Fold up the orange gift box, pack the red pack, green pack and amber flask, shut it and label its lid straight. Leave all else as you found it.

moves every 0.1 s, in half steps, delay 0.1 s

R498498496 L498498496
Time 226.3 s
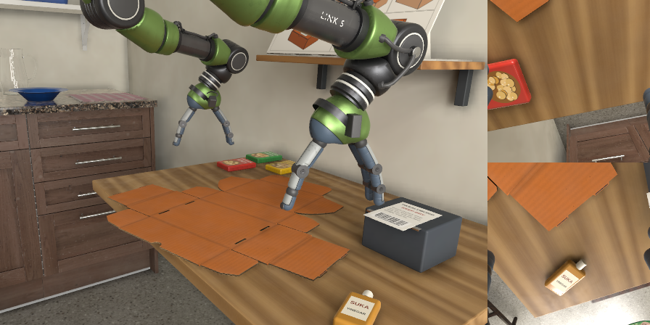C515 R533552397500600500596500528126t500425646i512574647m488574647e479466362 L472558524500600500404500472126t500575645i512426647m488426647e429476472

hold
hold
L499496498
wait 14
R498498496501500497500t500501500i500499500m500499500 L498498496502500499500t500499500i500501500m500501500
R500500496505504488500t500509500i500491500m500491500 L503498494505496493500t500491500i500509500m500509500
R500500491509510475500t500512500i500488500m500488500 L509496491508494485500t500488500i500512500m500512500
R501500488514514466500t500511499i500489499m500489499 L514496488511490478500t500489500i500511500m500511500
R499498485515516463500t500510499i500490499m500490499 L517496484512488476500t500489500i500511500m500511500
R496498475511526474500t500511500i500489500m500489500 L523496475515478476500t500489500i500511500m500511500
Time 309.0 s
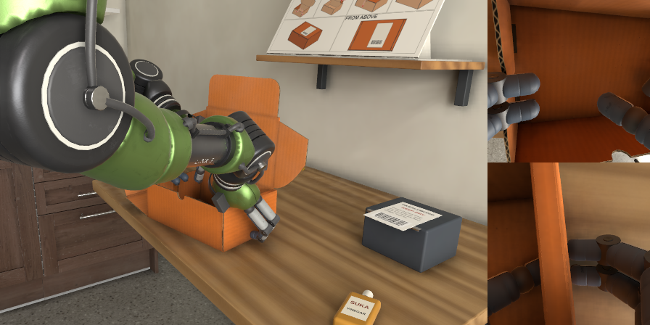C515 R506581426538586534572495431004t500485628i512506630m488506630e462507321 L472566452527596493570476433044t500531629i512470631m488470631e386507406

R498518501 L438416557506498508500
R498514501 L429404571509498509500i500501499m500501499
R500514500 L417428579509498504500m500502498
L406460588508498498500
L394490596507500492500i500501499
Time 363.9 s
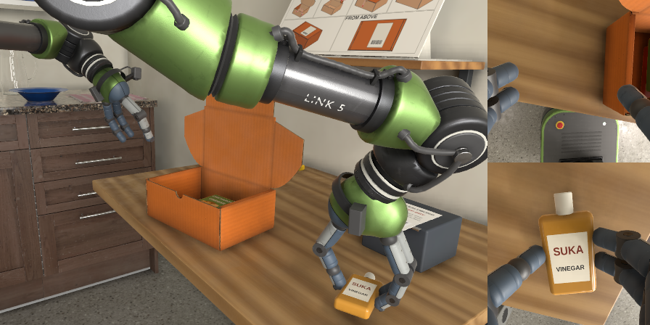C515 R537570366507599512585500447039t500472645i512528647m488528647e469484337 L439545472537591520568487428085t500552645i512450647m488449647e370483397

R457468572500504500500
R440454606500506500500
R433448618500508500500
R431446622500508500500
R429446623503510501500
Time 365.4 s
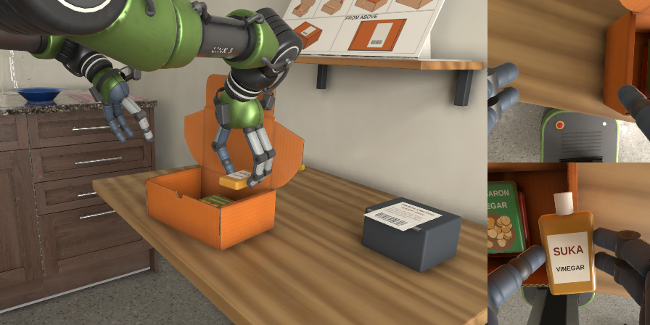C515 R497551425509599510576500434039t500472645i512528647m488528647e458484336 L439545473537591520568487428085t500552645i512450647m488449647e370483397

R407516585
R426536570501506502500
R455564548
R477582530
R494586514
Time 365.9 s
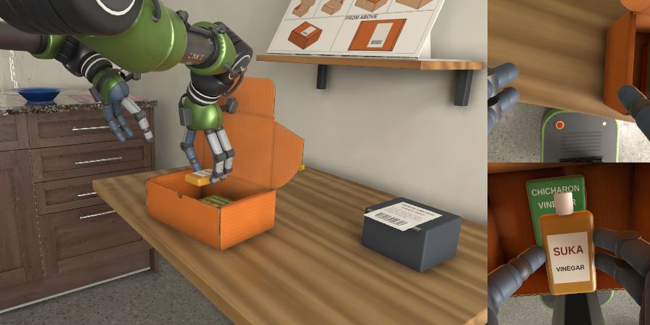C515 R481557440509599509573499432039t500472645i512528647m488528647e460484343 L439545473538591520568487428085t500552645i512450647m488449647e370483397

R501574506
R503548501
R502526499
hold
hold
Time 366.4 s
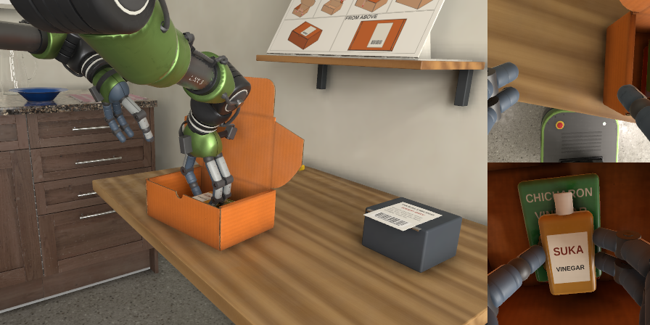C515 R481569442509599510573500431039t500472645i512528647m488528647e461483348 L439545473538591520568487428085t500552645i512450647m488449647e370483397

hold
R499498498
Rt500509498i500492498m500492498
Rt500503499i500497499m500497499
Rt500499500i500501500m500501500
Rt500498500i500502500m500502500
Rt500497500i500503500m500503500
Rt500496500i500504500m500504500
Rt500495500i500505500m500505500
Rt500496500
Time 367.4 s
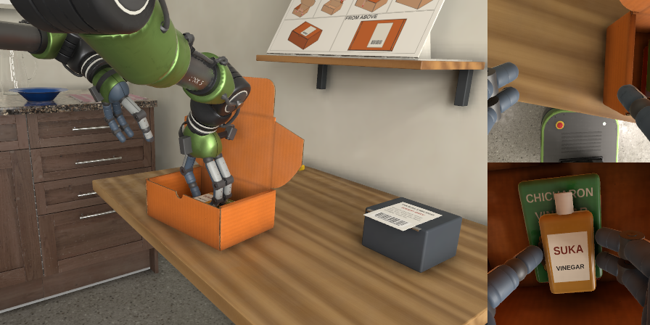C515 R481569442509599510573500431046t500468645i512531647m488531647e461483348 L439545473538591520568487428085t500552645i512450647m488449647e370483397

Ri500503500
hold
hold
Rt500499501
R499498498
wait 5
R498498496
hold
hold
hold
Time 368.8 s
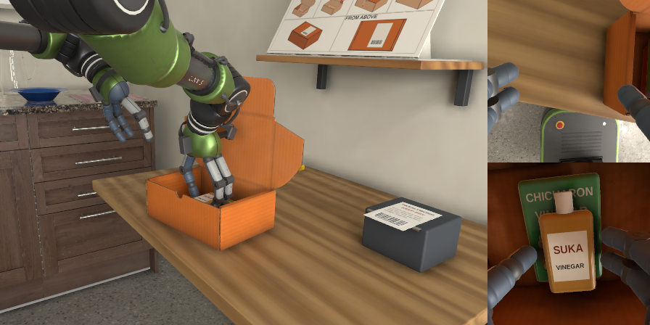C515 R481568441509599510573500431055t500463646i512535647m488535647e461483348 L439545473538591520568487428085t500552645i512450647m488449647e370483397

R495476496500488491500t500505500i500496500m500496500 L508492503505512493500t500496500i500503500m500503500
R495454494500476482500i500495500m500495500 L518486509510524484500t500488500i500511500m500511500
R491434491498466474500t500501500i500499500m500499500 L527480513515534476500t500488500m500511500
R490426489497462472500t500505499i500497500m500496500 L530480514517538476500t500488500i500511500m500511500
R490424489496460471500t500502500m500498500 L530478514516540474500t500488500i500512500m500512500
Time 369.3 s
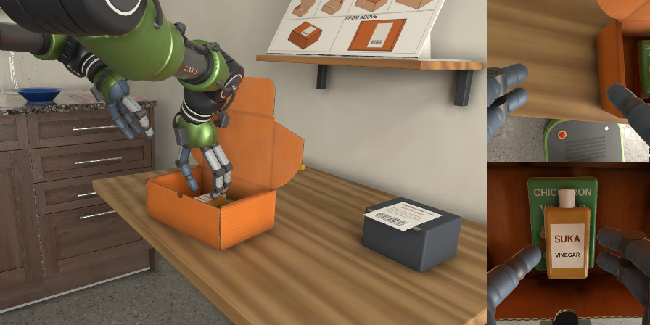C515 R480562441517598511580493441048t500467646i512532647m488532647e460484345 L442543474547586519558486420065t500541645i512459647m488458647e371483399

R492424489496458471500t500505499i500496500m500496500 L530478514516540474500t500490500i500512500m500512500
R497424490496458471500t500499500i500499500m500499500 L531476516516542474500t500495500i500506500m500505500
R500424491496458471500t500499500 L531476516517540473500t500499500i500501500
R503424492496460471500m500501500 L531476516518540475500t500496499i500504499m500503499
R507424492496460471500 L531478516518540475500t500498500i500502500
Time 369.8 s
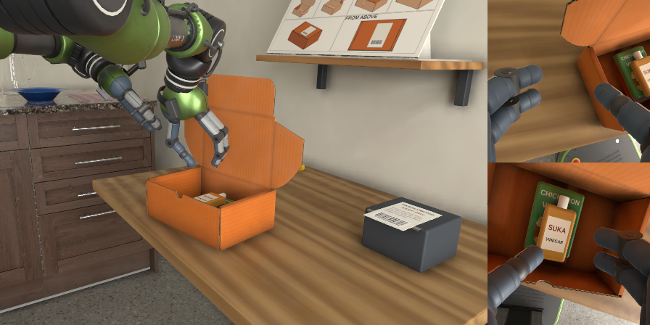C515 R480547439532593516590475465043t500469645i512530647m488529647e458484341 L449539477566574513532488406045t500531646i512470647m488468647e375484407

R510424493496460471500 L532476515517540476500t500497499i500503499
R512426494496460471500 L533478516516540474500t500501500i500501500
R512426498496460471500 L532478515516540474500t500501500
R513428500496460471500 L531478516517538476500
R513426504496458471500 L522482511513528482500
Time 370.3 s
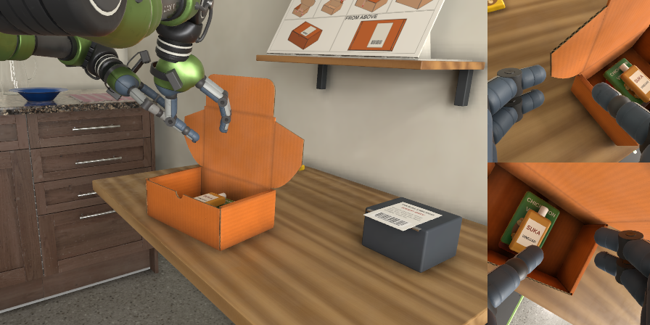C515 R482533439545586524589456491044t500469645i512530647m488530647e458484339 L455534480579561501504496400040t500529645i512472647m488472646e379484417

R515428508496460471500
R515428512498460470500 L504494500503508496500
R515430515498460470500
R516432518498458470500
R521438523496458471500
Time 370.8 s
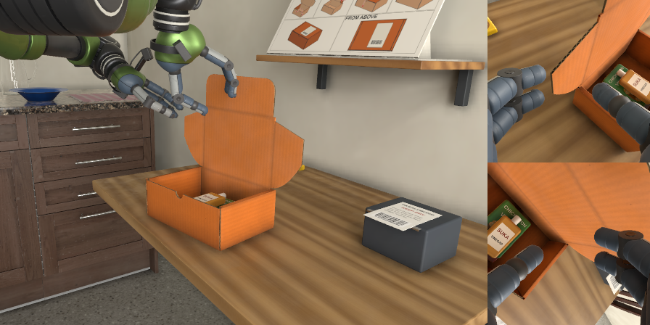C515 R485519441553577536578439515044t500469645i512530647m488530647e458484340 L458532481583556495494500400040t500529645i512472647m488472646e381483423

R528448528496460471500
R533460533496460471500
R541472540496460471500
R545484542496460471500
R541500540496466475500
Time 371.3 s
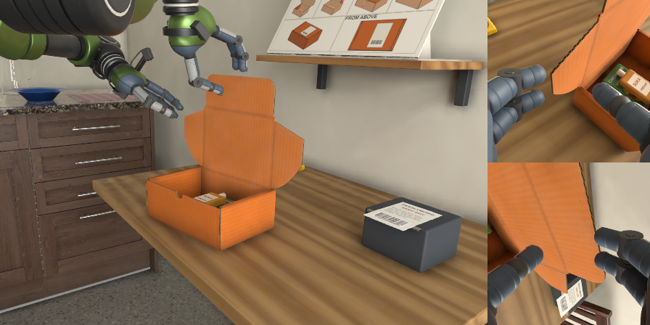C515 R491510448555567549558427536044t500469645i512530647m488530647e458484345 L458532481583556495494500400040t500529645i512472647m488472646e381483423

R535518532497472481500
R522538520498482488500
R512554510497490495500
R504546503499496498500
R501528497
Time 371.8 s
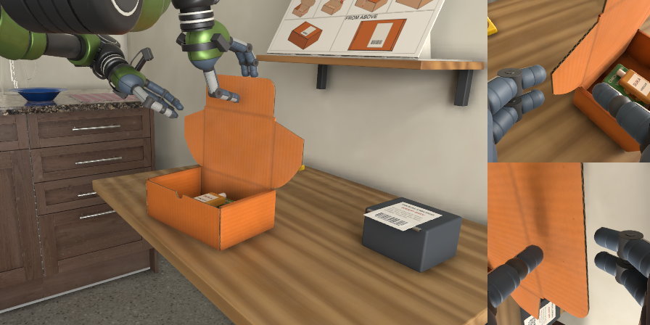C515 R497515454554563556543422546044t500469645i512530647m488530647e459484347 L458532481583556495494500400040t500529645i512472647m488472646e381483423

hold
hold
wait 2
Rt500505500i500495500m500495500
hold
Rt500505500i500495500m500495500
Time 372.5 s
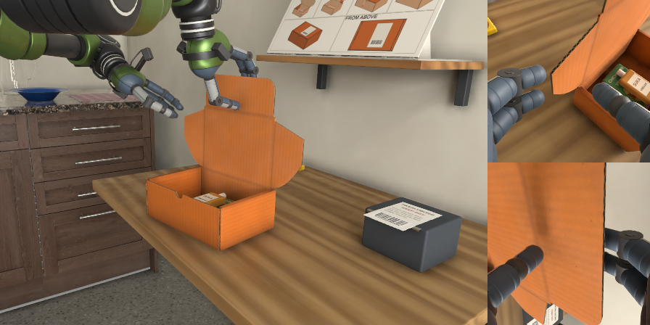C515 R497518454553563556543422546042t500470645i512529647m488529647e459484347 L458532481583556495494500400040t500529645i512472647m488472646e381483423

Rt500505500i500495500m500495500
Rt500505500i500495500m500495500
Rt500505500i500495500m500495500
Rt500505500i500495500m500495500
Rt500505500i500495500m500495500
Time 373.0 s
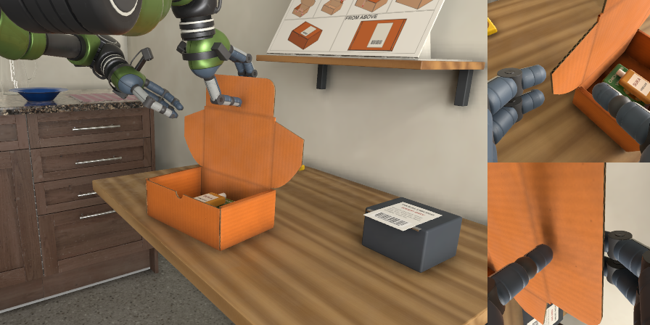C515 R497518454553563556543422546026t500478645i512521647m488521647e459484347 L458532481583556495494500400040t500529645i512472647m488472646e381483423

Rt500505500i500495500m500495500
Rt500505500i500495500m500495500
Rt500505500i500495500m500495500
Rt500503499i500498499m500498499
Rt500507497i500495498m500495498
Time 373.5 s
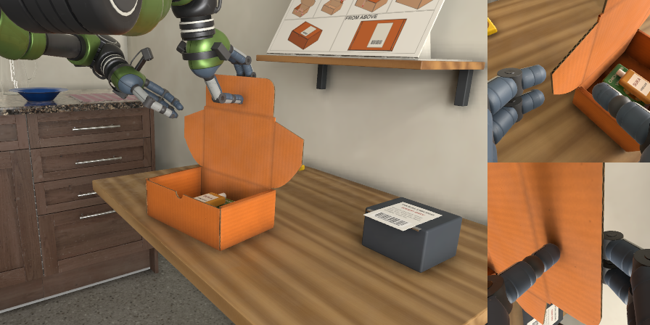C515 R497517454553563556543422546014t500484646i512515647m488515647e459484347 L458532481583556495494500400040t500529645i512472647m488472646e381483423

Rt500511494i500492496m500492496
R494504492506500495500t500511495i500492497m500491497
R481512481518500484500i500492497m500492497
R473522469528500472500
R470532468536500465500t500506498m500492498
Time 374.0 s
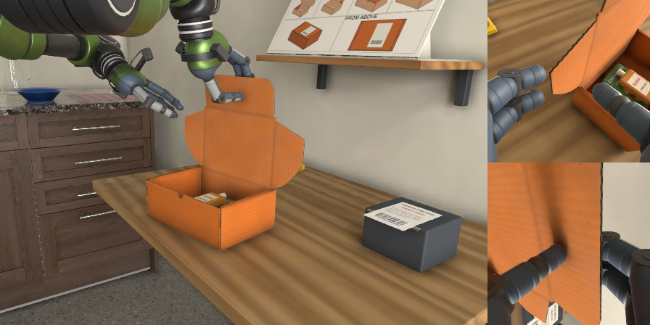C515 R496518453555561558542420544005t500490643i512512645m488512645e458484345 L458533481583556495494500400040t500529645i512472647m488472646e381483423

R476540472539500462500t500504499i500492497m500492497
R483550480540500461500t500502500i500491497m500491497
R492556489540500461500
R498560496541498463500
R504560503541498463500
